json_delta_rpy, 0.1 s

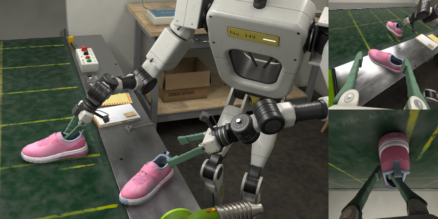R 614 -592 51, 33 -46 -83, 70 70 -11, 6. L 683 -67 212, 14 -83 -55, -99 -17 0, 124. Camera 1743 372 1011, -79 -37 -49, -45 89 5

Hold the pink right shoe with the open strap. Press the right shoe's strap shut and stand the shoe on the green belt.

{"right": {"position": {"x": -0.1, "y": -0.1, "z": 0.0}, "grip": 0.00}, "left": {"position": {"x": 0.0, "y": -0.1, "z": 0.0}}}
